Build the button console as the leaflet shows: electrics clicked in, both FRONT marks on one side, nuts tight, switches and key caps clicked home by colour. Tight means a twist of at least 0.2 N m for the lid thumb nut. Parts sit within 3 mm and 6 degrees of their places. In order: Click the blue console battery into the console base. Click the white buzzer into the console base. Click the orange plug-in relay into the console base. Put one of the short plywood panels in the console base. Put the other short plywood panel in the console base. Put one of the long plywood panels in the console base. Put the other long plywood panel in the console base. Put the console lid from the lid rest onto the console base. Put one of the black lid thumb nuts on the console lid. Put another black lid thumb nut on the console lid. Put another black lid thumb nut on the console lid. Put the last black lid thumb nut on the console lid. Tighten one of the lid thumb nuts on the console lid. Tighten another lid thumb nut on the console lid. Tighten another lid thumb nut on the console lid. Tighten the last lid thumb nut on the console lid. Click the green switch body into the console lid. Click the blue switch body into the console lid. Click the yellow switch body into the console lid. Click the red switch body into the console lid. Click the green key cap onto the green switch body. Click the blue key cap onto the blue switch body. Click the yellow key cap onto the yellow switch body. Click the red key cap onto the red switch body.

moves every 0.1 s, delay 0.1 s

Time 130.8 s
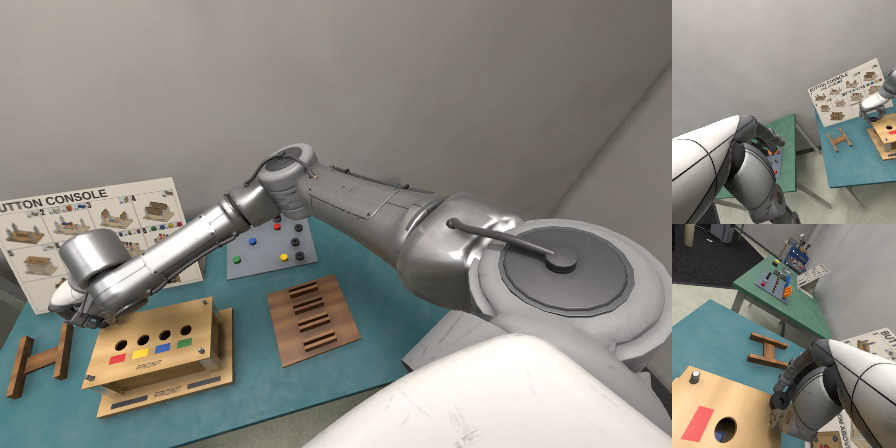C547 R375643312500600500400500501019t515531634i525565635m506565635r489546560e483575344 L346532209500600500561500421104t509510633i525388635m507387635r489387631e376547132 E462547

R502501501t498520494m500492497
Rt498520494
Rt498520494
Rt498513497i499493498m500494498
R502500501t500503499i500498499m500499499
Rt500499500i500501500m500501500
hold
R502499500t500499500i499500500m500501500
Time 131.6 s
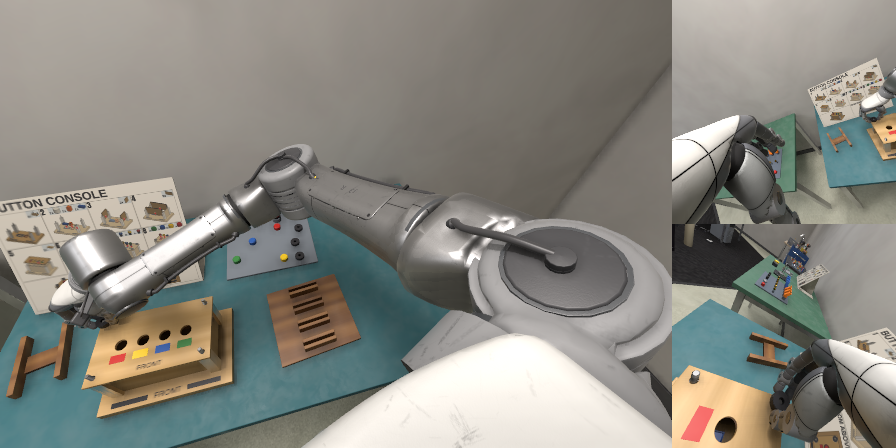C547 R375643313500600501400500501022t515529634i526568635m506567635r489546560e483575344 L346532209500600500561500421104t509510633i525388635m507387635r489387631e376547132 E462547

Rt500499500i500501500
R502496500t499496500i500503500m500504500
R502489500t499493500i500510500m500510500r500498504
R506482503500501500500t498491500i499514499m500512500r500499506
R519482511500502500500t498490500i500513500m500513500r500499506
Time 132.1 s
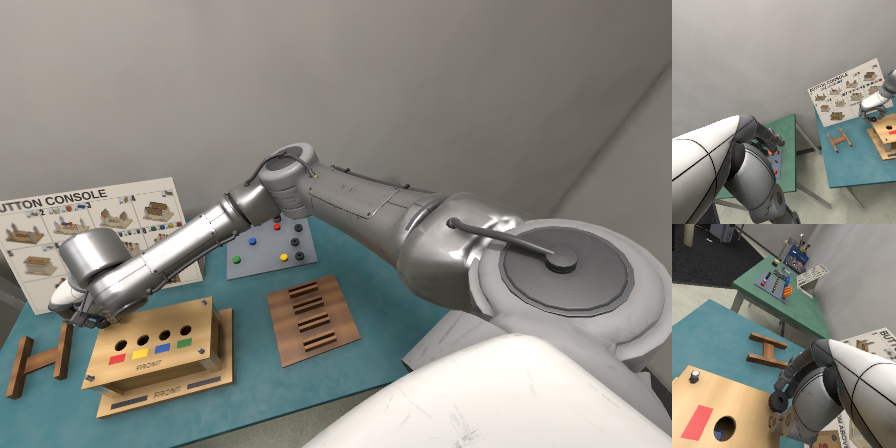C547 R375640313500600501400500501034t514524634i526574636m506574635r489545562e484573345 L346532209500600500561500421104t509510633i525388635m507387635r489387631e376547132 E462547

R533487520500503500500t499491500i500509500m500510500r500499506e527490522
R545495529500505500500t499495500r500499505
R552502534500506500500t500499500r500499504
R554507536499508499500
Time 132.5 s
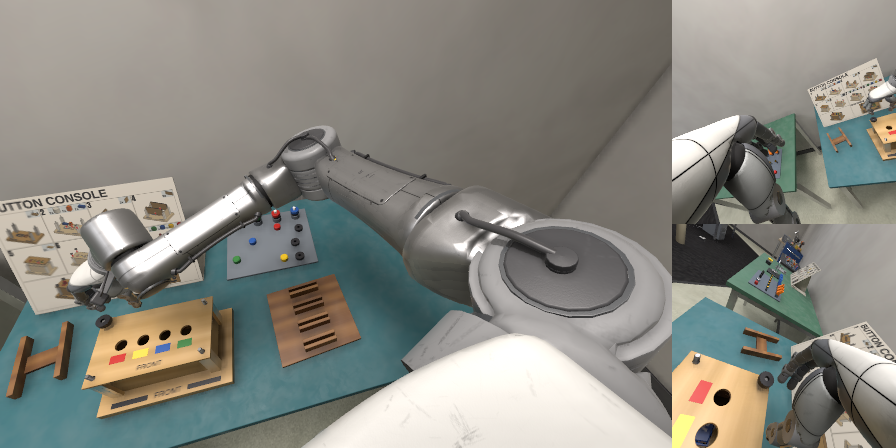C547 R387636320499600501400499506055t513515634i525586635m506586635r489544569e494571353 L346532209500600500561500421104t509510633i525388635m507387635r489387631e376547132 E462547

R554510535499509499500e550505518
R554511535500509499500e552504515
R555512535500509499500e554504512
R555512535500510500500e553502509
